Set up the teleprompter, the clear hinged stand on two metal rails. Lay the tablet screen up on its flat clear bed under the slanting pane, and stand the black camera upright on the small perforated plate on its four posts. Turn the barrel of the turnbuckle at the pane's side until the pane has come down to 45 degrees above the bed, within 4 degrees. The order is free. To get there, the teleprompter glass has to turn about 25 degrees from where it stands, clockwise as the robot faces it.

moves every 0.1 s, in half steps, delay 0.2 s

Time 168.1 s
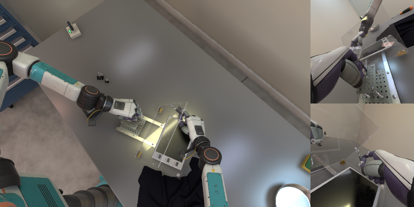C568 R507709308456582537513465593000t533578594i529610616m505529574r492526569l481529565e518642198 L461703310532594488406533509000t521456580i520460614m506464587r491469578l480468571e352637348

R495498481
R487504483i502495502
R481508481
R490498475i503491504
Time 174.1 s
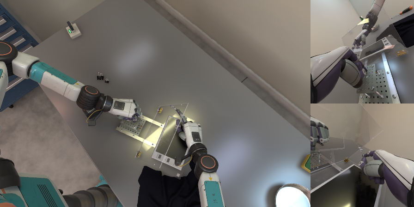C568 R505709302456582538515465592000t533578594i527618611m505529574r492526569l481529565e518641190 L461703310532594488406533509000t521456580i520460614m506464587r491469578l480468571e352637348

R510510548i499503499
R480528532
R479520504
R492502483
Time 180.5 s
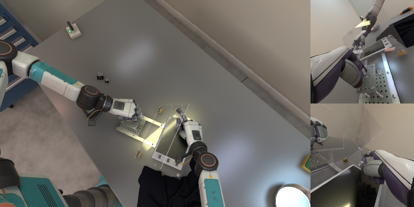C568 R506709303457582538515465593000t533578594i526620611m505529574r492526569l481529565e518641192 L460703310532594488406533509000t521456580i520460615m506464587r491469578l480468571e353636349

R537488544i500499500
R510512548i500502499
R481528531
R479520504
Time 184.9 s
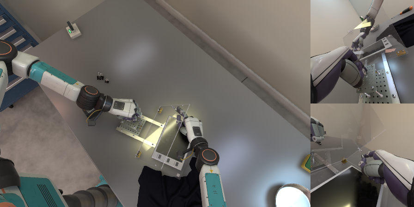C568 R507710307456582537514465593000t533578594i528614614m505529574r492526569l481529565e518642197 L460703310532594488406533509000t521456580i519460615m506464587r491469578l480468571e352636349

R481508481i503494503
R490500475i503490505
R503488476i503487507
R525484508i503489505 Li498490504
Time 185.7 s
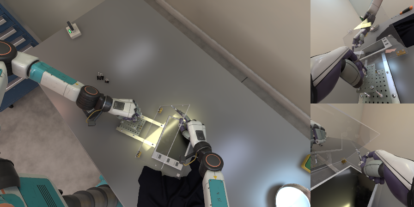C568 R509707304456582537513465593000t533578594i530607617m505529574r492526569l481529565e519639195 L460703310532594488406533509000t521456580i519459615m506464587r491469578l480468571e352636349

R494502487
R498496487
R499498495 Li498493503
Ri502497501
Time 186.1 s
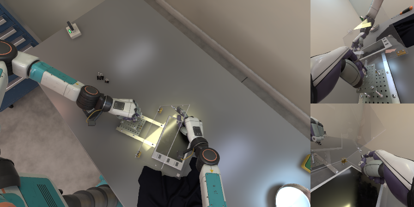C568 R507710307456582537513465593000t533578594i528612615m505529574r492526569l481529565e518641197 L460703310532594488406533509000t521456580i519459615m506464587r491469578l480468571e353636349

Ri502497502
hold
R495500492i502496502 Li498494503
R491498485i502493503
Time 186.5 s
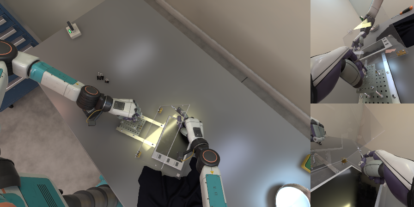C568 R507710306456582537514465593000t533578594i528614614m505529574r492526569l481529565e518641196 L461703310532594488406533509000t521456580i520460614m506464587r491469578l480468571e353636349

R485504482 Li499495503
R481508481i503490504
R488500474i504488505 Li499495503
R500488474i504487506
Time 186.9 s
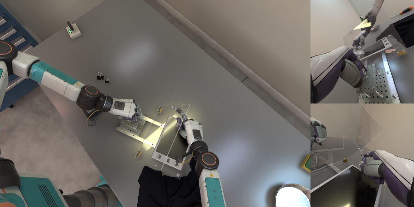C568 R506709304456582538515465593000t533578594i527619612m505529574r492526569l481529565e518641194 L461703310532594488406533509000t521456580i520460614m506464587r491469578l480468571e353636349

R521486508i503488505
R536488545i499500500
R511510547i498504499
R481528531i498505498
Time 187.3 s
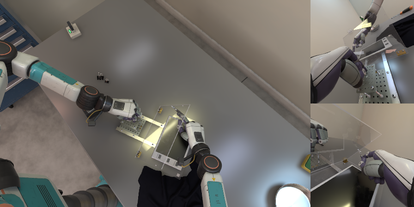C568 R507707301456582537514465593000t533578594i531606617m505529574r492526569l481529565e519639191 L460703310532594488406533509000t521456580i520460615m506464587r491469578l480468571e353636349

R479520504
R491500485i500501499
R497494477 Li498494503
R495498481i501496502
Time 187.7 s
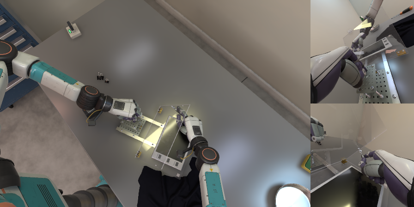C568 R506710307456582537513465593000t533578594i528613615m505529574r492526569l481529565e518642198 L461703310532594488406533509000t521456580i520460615m506464587r491469578l480468571e353636349

R488504481i502496502
R481508481i502492504 Li498493503
R490500475
R504488474 Li498492503
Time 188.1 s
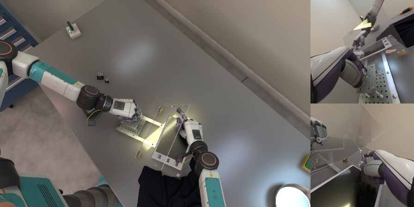C568 R506709304456582538514465593000t533578594i526620611m505529574r492526569l481529565e518641194 L461703310532594488406533509000t521456580i520460615m506464587r491469578l480468571e353636349

R524484507i504490504
R534488544i500498501
R509512547i499501500
R481528531i499502499
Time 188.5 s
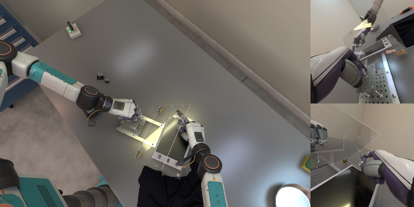C568 R508707303456582537514465593000t533578594i530608616m505529574r492526569l481529565e519639192 L460703310532594488406533509000t521456580i519459614m506464587r491469578l480468571e352636349

R479520504 Li498494504
R491500485i500501499 Li498494503
R497494477 Li499495503
R495498481
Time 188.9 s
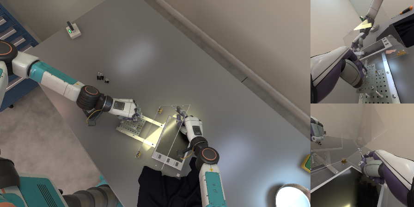C568 R506710307456582537513465593000t533578594i528613614m505529574r492526569l481529565e518642198 L461703310532594488406533509000t521456580i520460615m506464587r491469578l480468571e353636349

R488504481i502494503
R481508481i502492504
R490498475i502489506 Li498493503
R502488473
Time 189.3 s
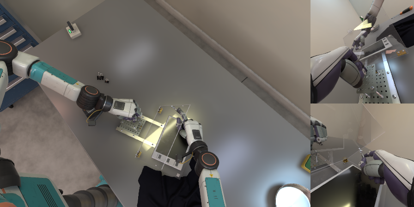C568 R506710304456582538515465593000t533578594i526620611m505529574r492526569l481529565e518641194 L461703310532594488406533509000t521456580i520460615m506464587r491469578l480468571e353636349

R522486506i503489505e502492508
R537488544i501499500 Li498493503
R510510548i500502499
R481528531
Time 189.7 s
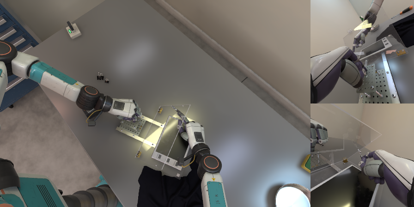C568 R508707303456582537514465593000t533578594i529607617m505529574r492526569l481529565e519639191 L460703310532594488406533509000t521456580i519459615m506464587r491469578l480468571e352636349

R479520504 Li498493503
R491502485 Li498494503
R495496478i501499500
R495498478 Li499495503
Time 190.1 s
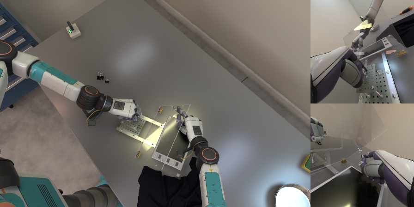C568 R507710308456582537513465593000t533578594i528611615m505529574r492526569l481529565e518642198 L460703310532594488406533509000t521456580i520459614m506464587r491469578l480468571e353636349

R488504481i502494502
R481506481i503493503
R490498475i503489505
R502488473i503486507
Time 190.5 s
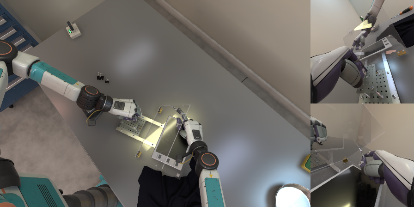C568 R506710304456582538514465593000t533578594i526619611m505529574r492526569l481529565e518641194 L461703310532594488406533509000t521456580i520460614m506464587r491469578l480468571e353636349

R522484506i503487506
R536488545i501498501
R510512548i500502499
R481528531i499504499
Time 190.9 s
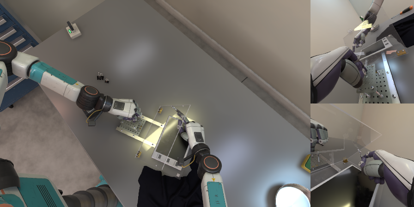C568 R508707303456582537514465593000t533578594i530606617m505529574r492526569l481529565e519639191 L460703310532594488406533509000t521456580i520460615m506464587r491469578l480468571e353636349

R479518504
R491502485 Li498494503
R497496477
R495496478
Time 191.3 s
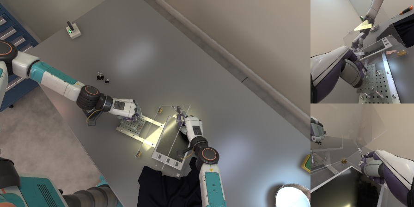C568 R506710308456582537513465593000t533578594i528613615m505529574r492526569l481529565e518642198 L461703310532594488406533509000t521456580i520460614m506464587r491469578l480468571e353636349

R486502480i502495502
R481508481i502492503 Li498492503
R489500477
R502488478i503487506
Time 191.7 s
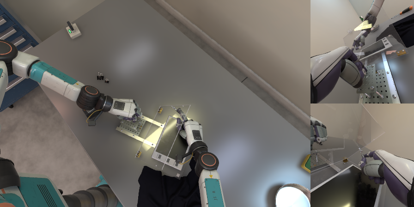C568 R506709304457582538515465593000t533578594i526619612m505529574r492526569l481529565e518641193 L461703310532594488406533509000t521456580i520460615m506464587r491469578l480468571e353636349

R523484509i503489504
R537488544i501498501 Li498493504
R511512547i500502500
R478528531i499503499 Li498494503
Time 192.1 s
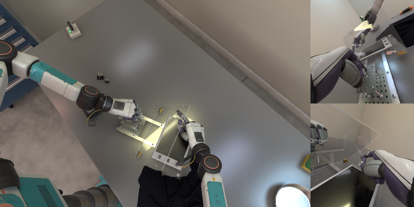C568 R509707303456582537514465593000t533578594i529607616m505529574r492526569l481529565e519639191 L461703310532594488406533509000t521456580i520459614m506464587r491469578l480468571e353636349

R477518503
R494502482 Li499496502
R498496476
R494496480i502498501 L496518502i499495503
